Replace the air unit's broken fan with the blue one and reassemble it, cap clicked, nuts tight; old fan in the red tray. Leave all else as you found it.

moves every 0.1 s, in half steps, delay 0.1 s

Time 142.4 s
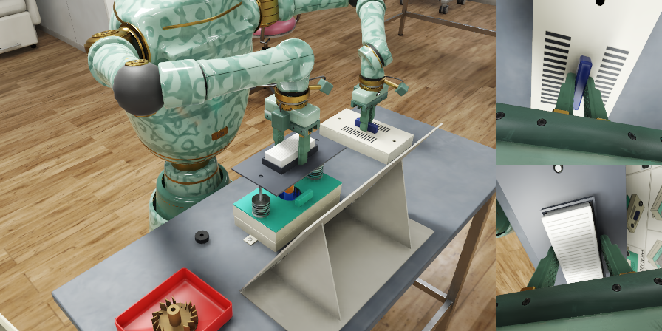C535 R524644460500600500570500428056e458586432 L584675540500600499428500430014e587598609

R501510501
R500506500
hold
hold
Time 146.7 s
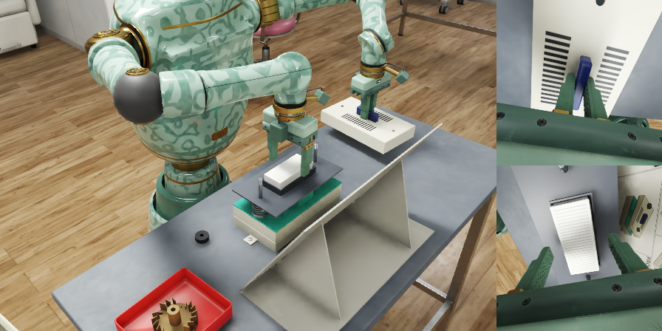C535 R522648460500600500573500432078e456588431 L583663539500600500419500441014e586593610

R405496499499468501480 L455406444500538500500
R396524491499468501500 L445422433501538501500
R399534483500470500490 L441434426500538500500
R405540469501470501500 L439446420500538500500
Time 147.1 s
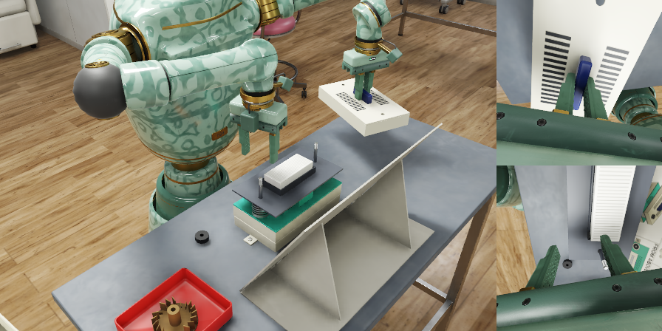C535 R505644459501600499587499450058e440585427 L575644528500600500406500466014e587583599

R409540456500470503500 L434454416499538501500
R418540445499470501500 L433462415499538501500
R424542440500470500500 L432464416500538500500
R435556443500470500500 L430466415500540500500e466466400
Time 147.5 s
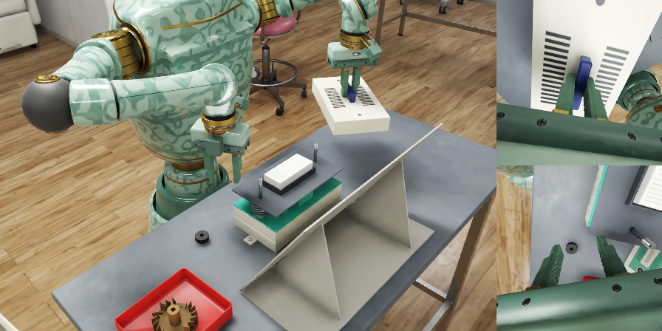C535 R486653451501600500595499470048e419590425 L562634511500600500400500493014e586576579

R448572450499470501500 L432464413497540500500
R467580465499470501500 L435464413497538500500
R482578481499474501500 L434466416499538501500
R492550494 L433468415499538501500
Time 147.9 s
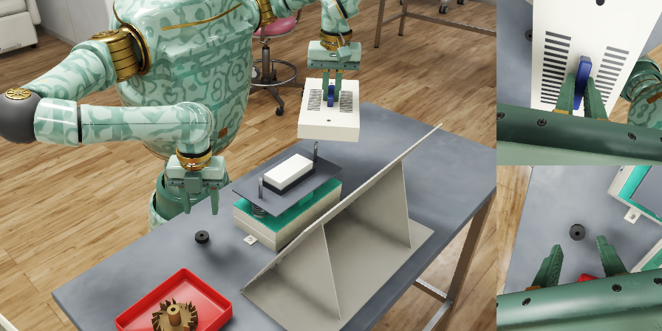C535 R475667440500600500600500492048e406596427 L548627493500600500402500522014e577569558

R496518498500496500500 L432474413497538500500
L432486413499538499500
L433504415499538499500
L446538425497538500500
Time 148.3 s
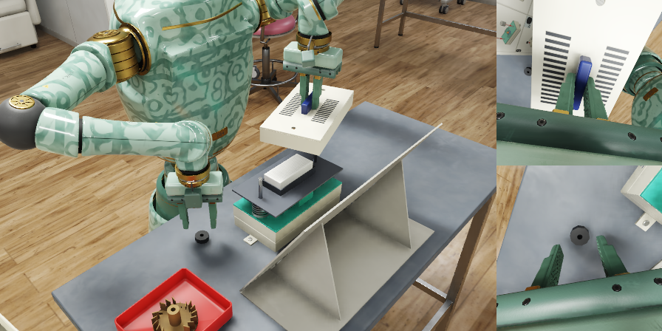C535 R474674439500600500600500498048e406599427 L534622474500600501413500548014e564567540

R501498501 L458568441497536500500
L478586465499528499500
L493584487499518499500
L501556499499508501500
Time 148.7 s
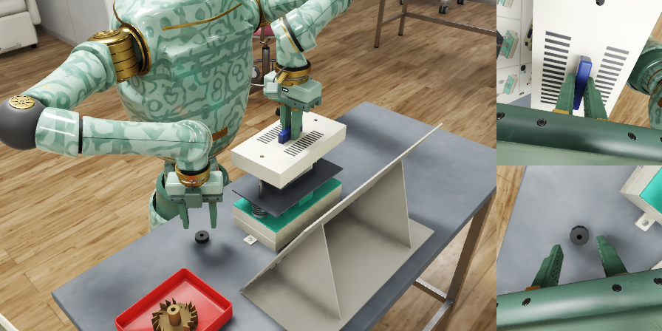C535 R474674439500600500600500498048e406599427 L524634462500600500428500569014e554574527

hold
L501500501500500500500
hold
hold
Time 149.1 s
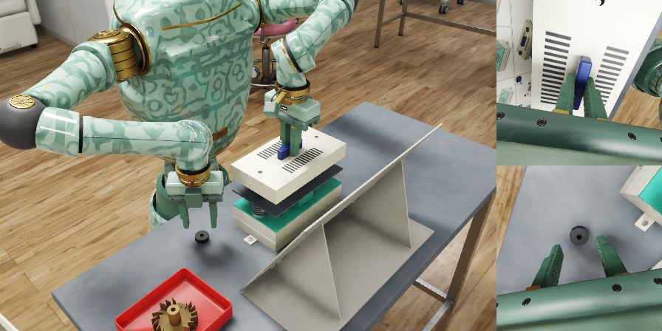C535 R474674440500600500600500498048e406599427 L524641461500600500430500572014e555579526

L501504501
L501510501
L501512501
L499512501
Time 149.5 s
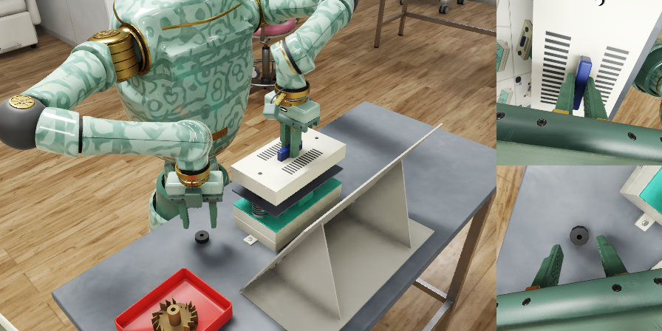C535 R474674440500600500600500498048e406599427 L524643461500600500430500572014e555579526

L499512501
L499510501
L500506503
hold
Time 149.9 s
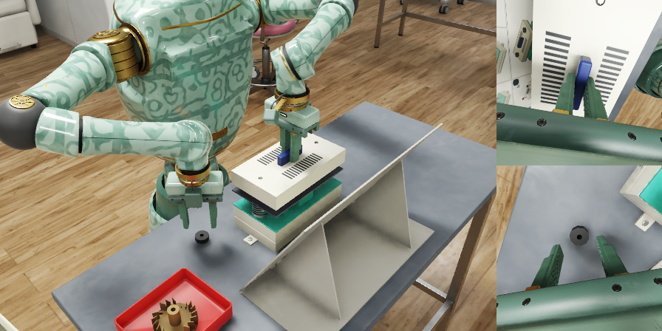C535 R474674440500600500600500498048e406599427 L524645461500600500430500572014e556581526

hold
hold
L500506500
L500516500
L499518501
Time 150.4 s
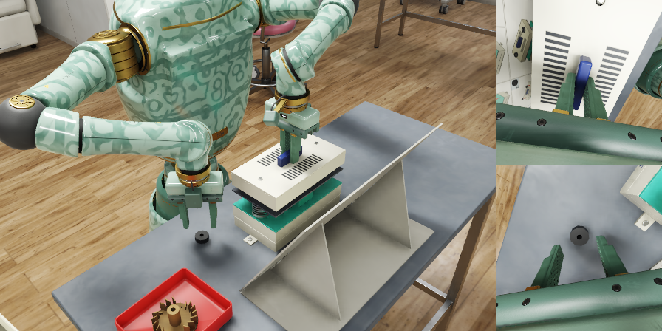C535 R474674440500600500600500498048e406599427 L524646462500600500430500572014e556581526

L499514501
hold
hold
L500500500
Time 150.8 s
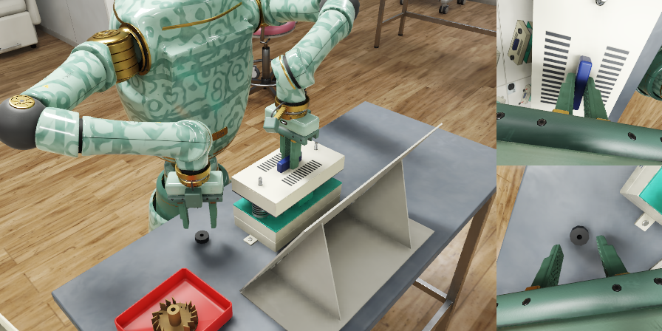C535 R474674440500600500600500498048e406599427 L524650462499600500430500572014e556583525

hold
L500502500500500497524
hold
hold
L499498501500500500500
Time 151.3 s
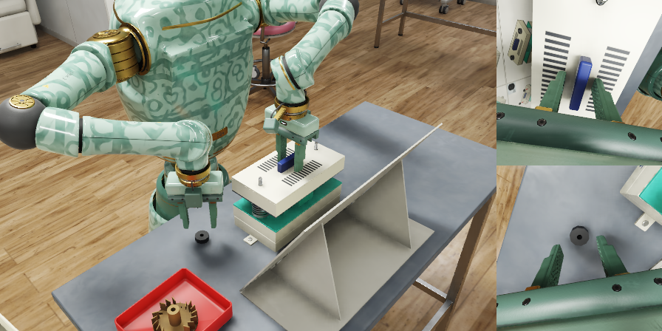C535 R474674440500600500600500498048e406599427 L524650461500600500430500572038e556583525

R499504501 L500492503500498500500
R500528500 L503460503500490500500
R501552501 L511430506500480500504
R500550503 L540432520500464500500
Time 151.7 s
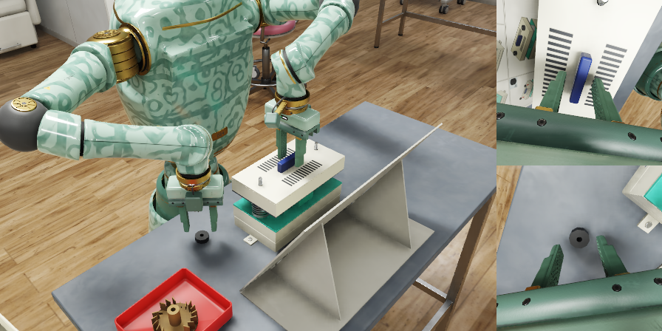C535 R474678439500600500600500498048e406600426 L525645462500600500427500568038e556582526

R499534501 L574456535500450500503
R499516501 L595490542500442500500
L601516545500440500503
R500500500 L599534544500440500500
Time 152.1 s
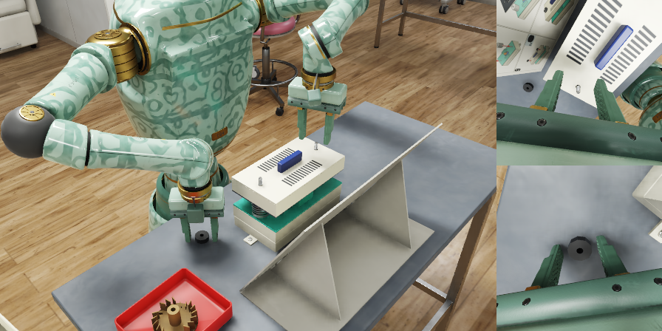C535 R474684440500600500600500498048e408603426 L540638469500600500407500538048e564576534

L598540545500440500500
L596544544500440500500
L595548542500440500500
L592552542500442500500
